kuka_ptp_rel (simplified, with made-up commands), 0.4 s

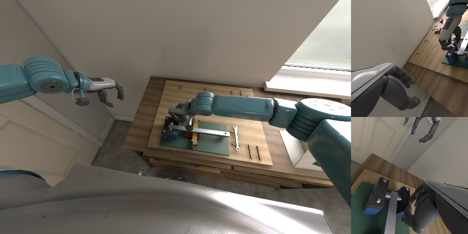R joints 75 18 -98 97 50 -45 30, 434 56 75, 0 0 -100, 48 88 0, 0, tips 18 35 106, 19 56 108, 7 43 72. L joints 100 88 -105 131 63 -48 33, 411 321 199, 0 0 -100, -94 34 0, 33, tips 15 -23 124, 23 -70 126, 7 -71 126. Torso joints 326. Base. Camera 130 12 587, 53 9 -85, 17 -99 0

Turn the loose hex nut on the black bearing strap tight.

R: PTP_REL {A1 -0.19, A2 0.03, A3 0.34, A4 0.26, A5 -0.45, A6 -0.78, A7 1.29}
R: SET_thumb({thumb_x 0.6, thumb_y 2.6, thumb_z -1.5})
R: SET_index({index_x 0.5, index_y -2.2, index_z -2.0})
R: SET_middle({middle_x 0.0, middle_y 0.0, middle_z -1.1})
L: PTP_REL {A1 0.01, A2 0.02, A3 0.01, A4 0.06, A5 -0.03, A6 -0.04, A7 0.05}
L: GRIP(33.1)
